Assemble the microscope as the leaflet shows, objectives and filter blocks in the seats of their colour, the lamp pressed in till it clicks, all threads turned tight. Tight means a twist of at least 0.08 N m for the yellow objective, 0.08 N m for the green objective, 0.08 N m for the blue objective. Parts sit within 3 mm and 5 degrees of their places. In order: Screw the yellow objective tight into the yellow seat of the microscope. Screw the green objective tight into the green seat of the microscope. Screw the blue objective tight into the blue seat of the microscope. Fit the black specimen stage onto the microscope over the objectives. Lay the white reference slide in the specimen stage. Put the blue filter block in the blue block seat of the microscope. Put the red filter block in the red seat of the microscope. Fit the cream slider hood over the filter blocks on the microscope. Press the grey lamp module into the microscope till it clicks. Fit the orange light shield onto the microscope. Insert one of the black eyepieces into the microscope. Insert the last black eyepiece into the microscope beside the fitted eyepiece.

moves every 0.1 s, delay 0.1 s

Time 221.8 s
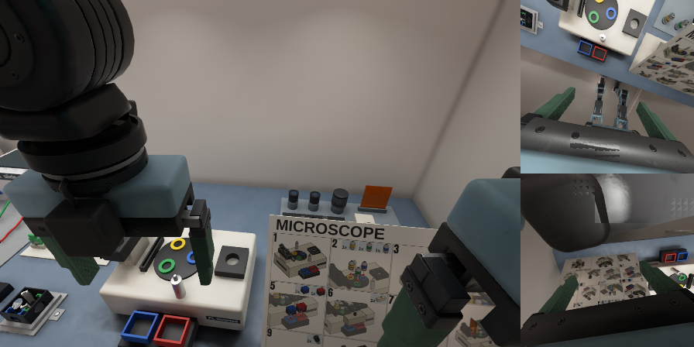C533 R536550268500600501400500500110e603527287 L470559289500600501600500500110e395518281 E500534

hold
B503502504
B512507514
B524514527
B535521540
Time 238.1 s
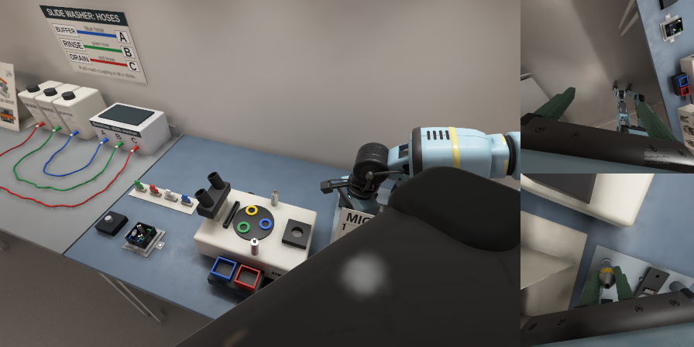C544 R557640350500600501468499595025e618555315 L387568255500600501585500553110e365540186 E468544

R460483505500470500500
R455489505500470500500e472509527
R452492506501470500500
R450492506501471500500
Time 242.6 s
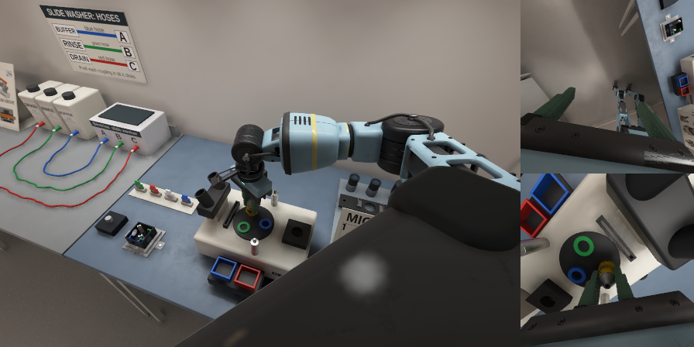C544 R493637357500600501449500586025e568572341 L387568255500600501585500553110e365540185 E468544

R500501500500552500500e501502499
R500501500500552500500
R500501500500552500500
R500501500500552500500
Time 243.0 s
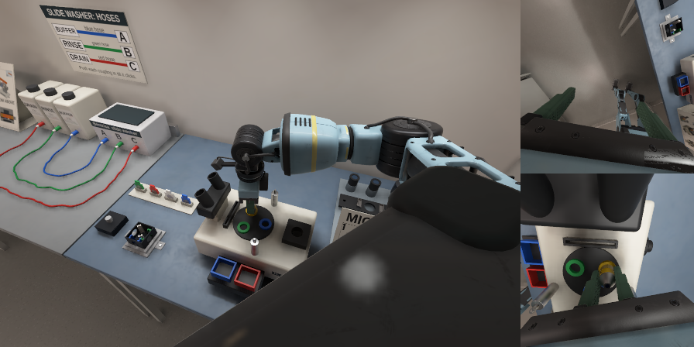C544 R493637357500600501524499597025e568573340 L387568255500600501585500553110e365540186 E468544

R500501500500552500500
R500501500500552501500
R500501500500553501500
R500501500500553500500
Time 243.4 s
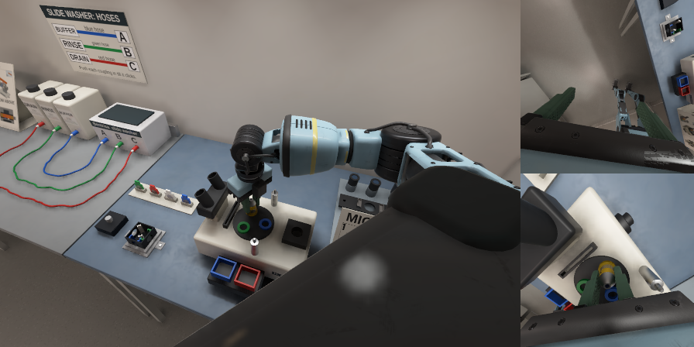C544 R493637357500600501585499552025e568576339 L387568255500600501585500553110e365540186 E468544

R500501500500552500500
R500501500500552501500e501504499
R500501500500552501500
R500501500500552501500
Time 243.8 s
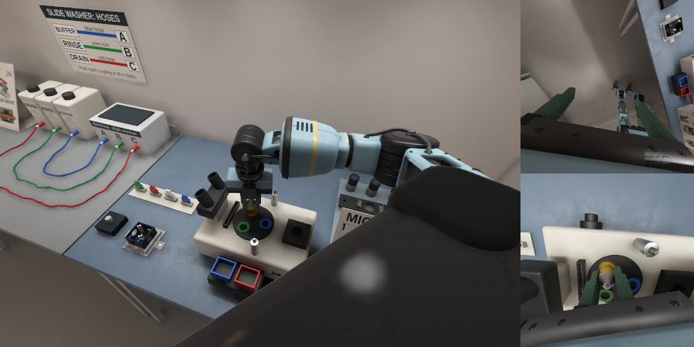C544 R493637357500600501597500477025e568578339 L387568255500600501585500553110e365540186 E468544

R499501500500552501500
R499501500500552501500
R499501500500551501500
R499501500500543501500
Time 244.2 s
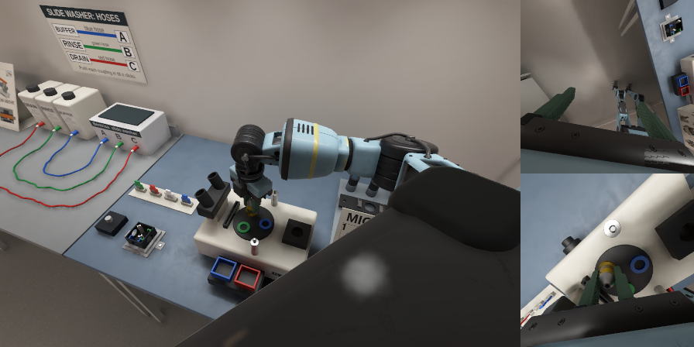C544 R493637357501600501561500421025e567581338 L387568254500600501585500553110e365540185 E468544

R499501500500531501510
R499501500500506501509
R499501500500481501500
R500500500500462500500
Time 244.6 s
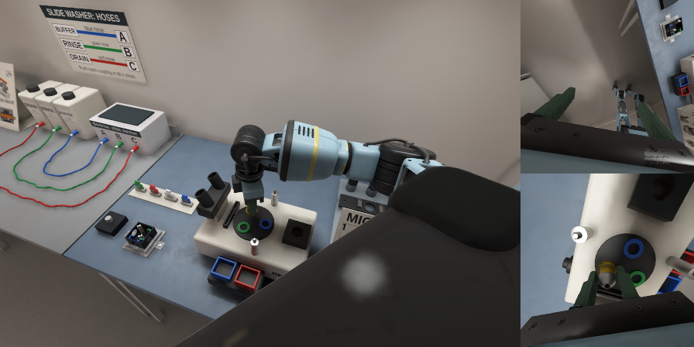C544 R493638357500600501528500404034e568583337 L387568254500600501585500553110e365540185 E468544

R500500500501451500500e501490503
R500500501501447500500
R500500501500446500500
R500501499500446500500
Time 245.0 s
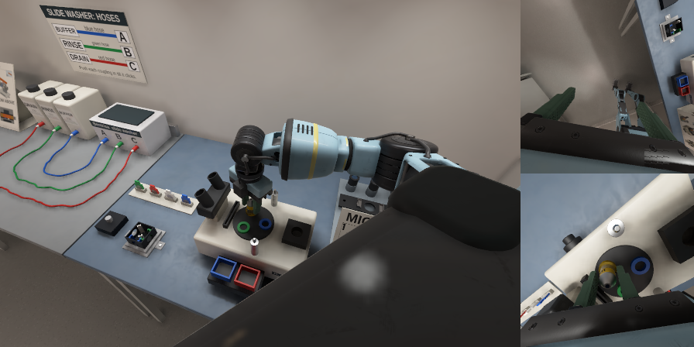C544 R493638358500600501578501438034e568580338 L387568255499600501585500553110e365540186 E468544

R500500500500446500500
R501500500500446500500
R500500500500446500500
R500499500500446500500
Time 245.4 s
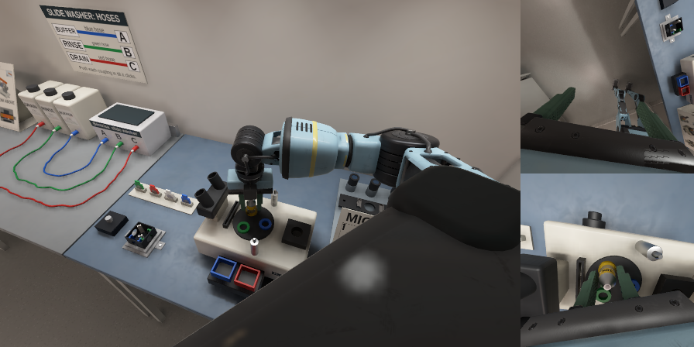C544 R493638358500600501597500523034e568577339 L387568255500600501585500553110e365540186 E468544

R500500500500446500500
R500500500501446500500
R500500500501446500500e500491503
R500500500500446500500
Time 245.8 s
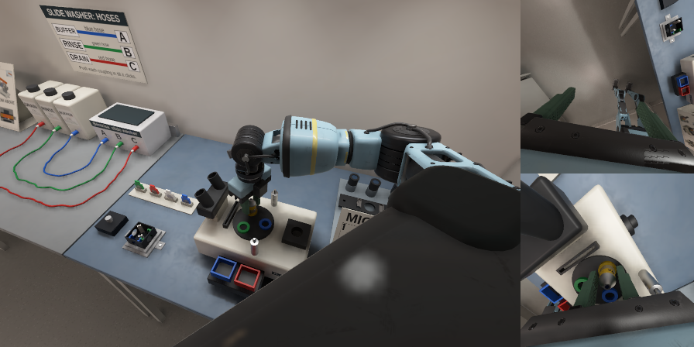C544 R493638357500600501550499587034e568574340 L387568255500600501585500553110e365540186 E468544

R500500500500446500500
R500500500500446500500
R500500500500446500500
R500500500500446500500
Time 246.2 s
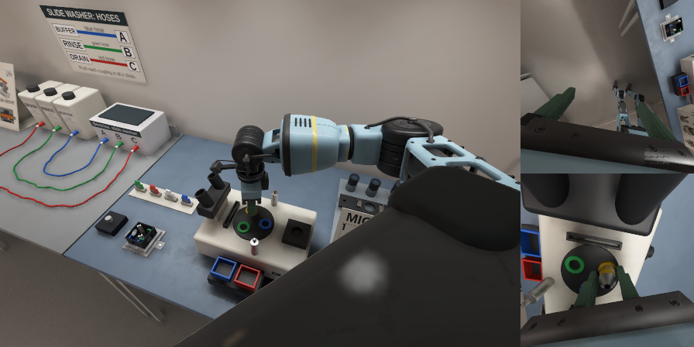C544 R493638357500600501472499596034e568572341 L387568255500600501585500553110e365540186 E468544

R500500500500446500500
R500500500501446500500
R500500500501446500500
R500500500500446499500
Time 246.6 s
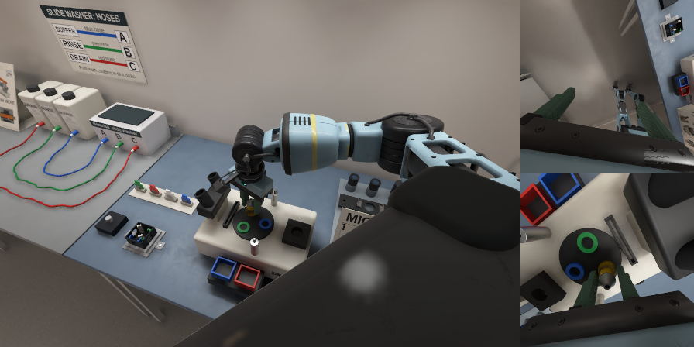C544 R493638357500600501411499546034e568570341 L387568255500600501585500553110e365540186 E468544

R500500500500446499500
R500500500500446500500e499492502
R501500500500447500500
R500500500500456500500
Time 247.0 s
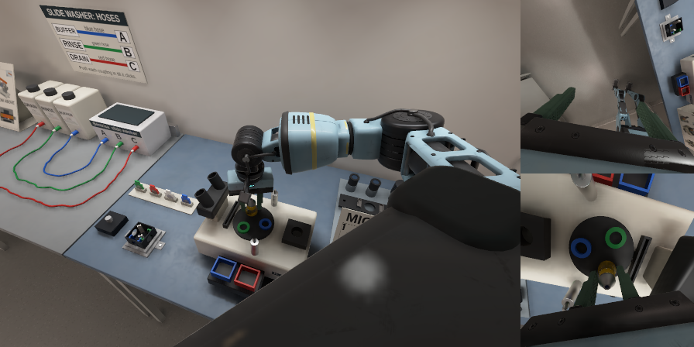C544 R493638357500600501403500478034e567568342 L387568255500600501585500553110e365540186 E468544

R500500500500467500500
R500500500500481500500
R500500500
hold
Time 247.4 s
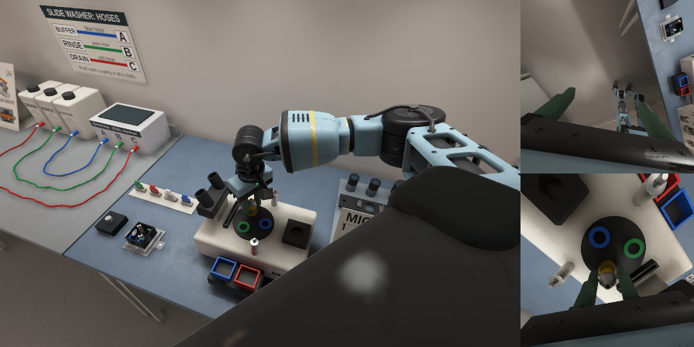C544 R493638357500600501426500433034e567567342 L387568255500600501585500553110e365540186 E468544

hold
R500500500500513500483
R500500500500527500500
R500500500500540500500
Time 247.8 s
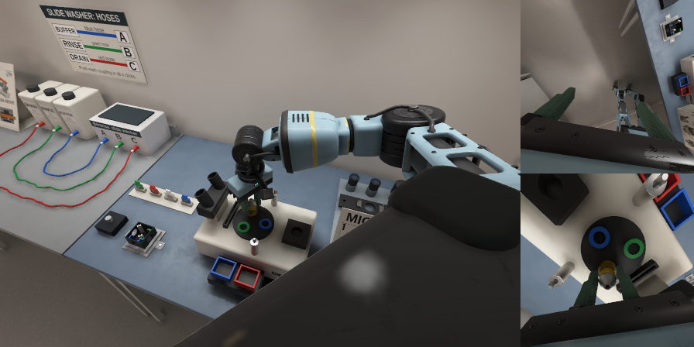C544 R493638357500600501418500443026e567567342 L387568255500600501585500553110e365540186 E468544

R500500500500549500500
R500500500500553500500
R500500500500554500500
R500500500500554500500
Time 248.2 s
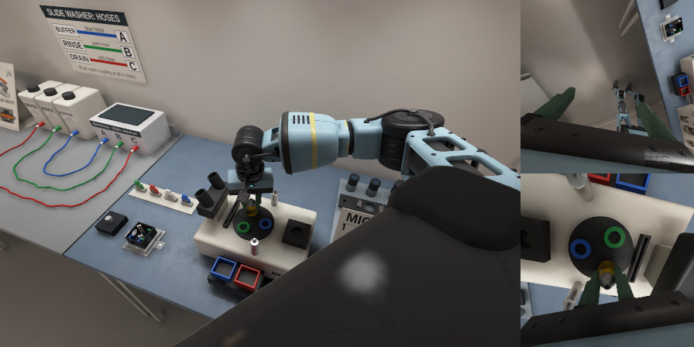C544 R493638357500600501401500512025e567570341 L387568255500600501585500553110e365540185 E468544

R500500500499554500500e501502500
R500500500500554501500
R500500500500554501500
R500500500500554501500
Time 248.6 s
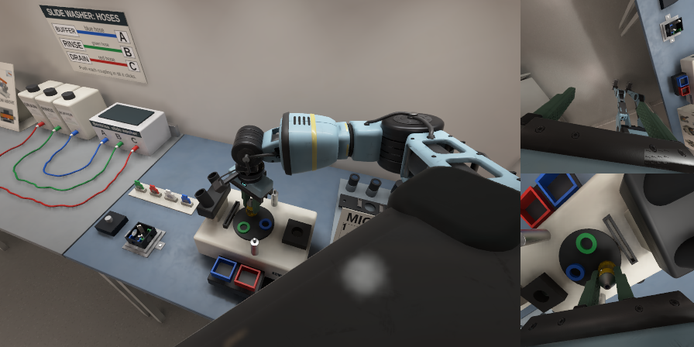C544 R493638357500600501440499580025e568571341 L387568254500600501585500553110e366540185 E468544

R500500500500554501500
R500500500500554501500
R500500500500554501500
R500500500500554501500
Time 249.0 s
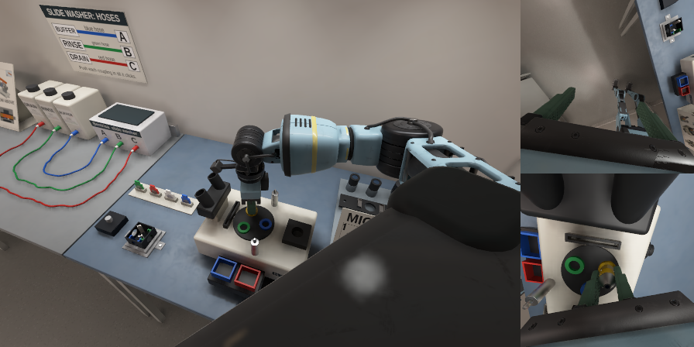C544 R493638357500600501516499599025e568574340 L387568254500600501585500553110e365540185 E468544

R500500500500554501500e501502499
R500500500500554501500
R500500500500554501500
R500500500500554500500
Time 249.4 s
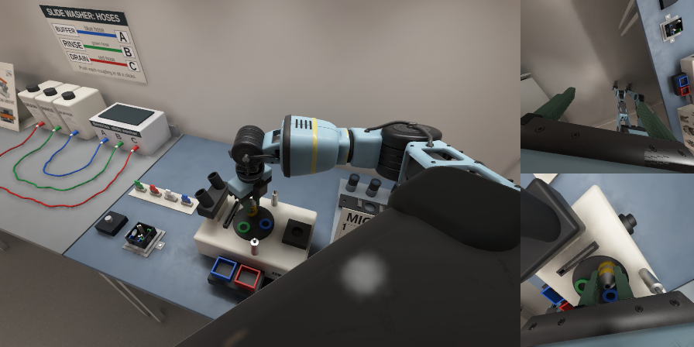C544 R493638357500600501582499557025e568576340 L387568255500600501585500553110e365540185 E468544

R500500500500554500500
R500500500500554501500
R500500500500554501500
R500500500500554501500
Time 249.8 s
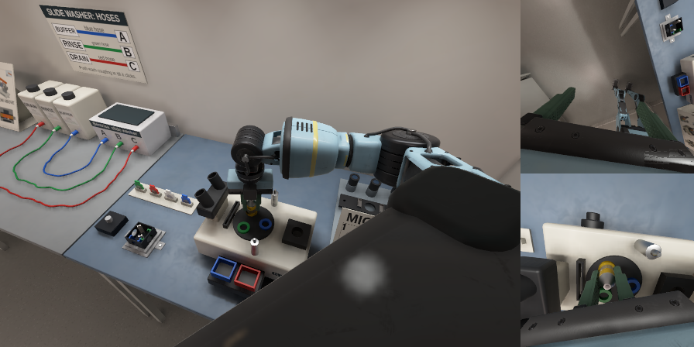C544 R493638357500600501598500480025e568579338 L387568255500600501585500553110e365540185 E468544

R500500500500554501500
R499500500500554501500e500504498
R499500500500553501500
R499500500500545501500
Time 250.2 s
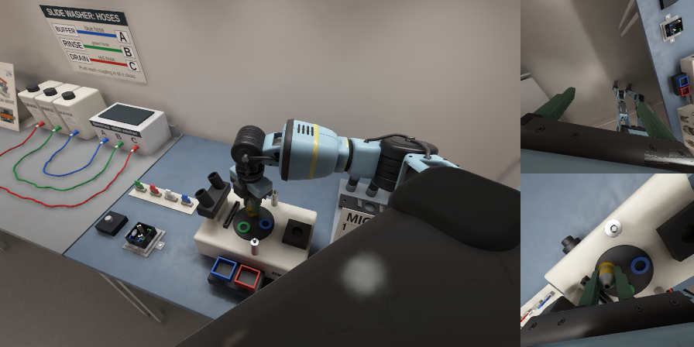C544 R493638357501600501562500421025e568581338 L387568255500600501585500553110e365540185 E468544

R499499500500531501510
R499499500500506501509
R500500500500481500500
R501501500500462500500
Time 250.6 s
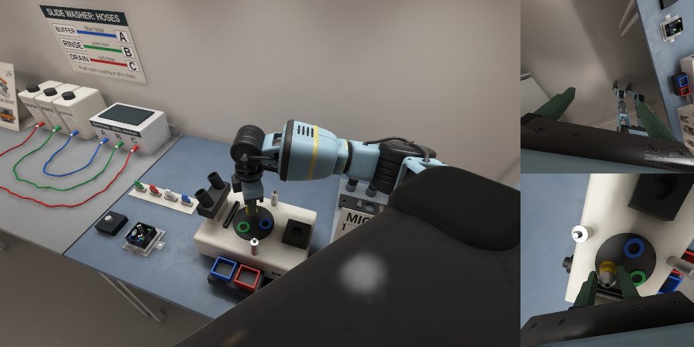C544 R493638357500600501528501404034e567582337 L387568255500600501585500553110e365540186 E468544

R501501500500451500500
R500500500500446500500
R500500500500446500500
R500500500500446500500
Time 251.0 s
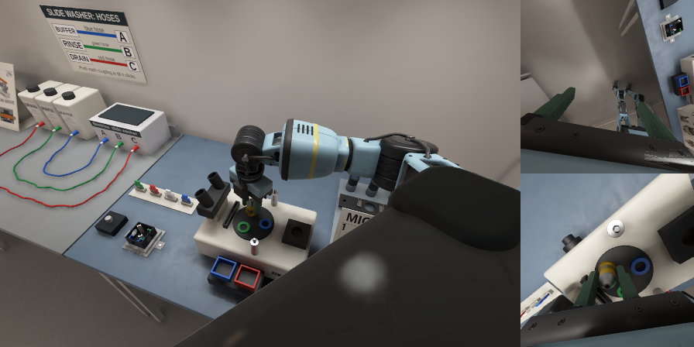C544 R493638357500600501584500446034e568579338 L387568255500600501585500553110e365540186 E468544

R500500500501446500500
R500500500501446500500
R500500500500446500500e500491503
R500500500500446500500
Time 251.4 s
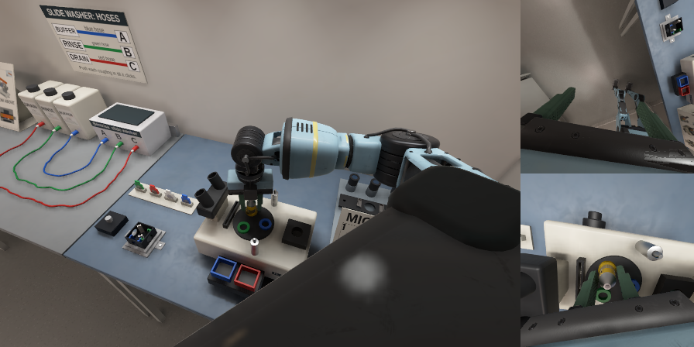C544 R493638357500600501597500524034e568576339 L387568255500600501585500553110e365540186 E468544

R501500500500446500500
R500500500500446500500
R500500500500446500500
R500500500500446500500
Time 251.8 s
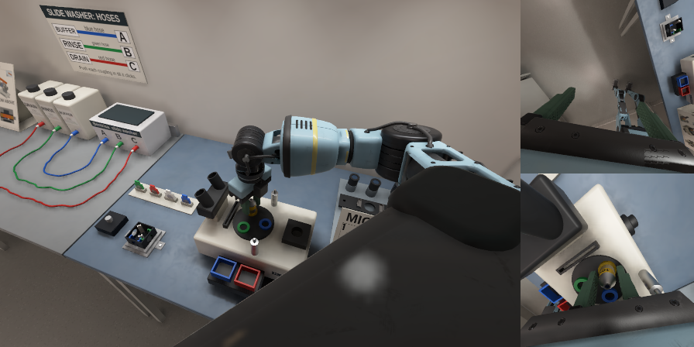C544 R493638357500600501550499587034e568574340 L387568255500600501585500553110e365540186 E468544

R500500500500446500500
R500500500501446500500
R500500500501446500500
R500500500500446500500e499492503
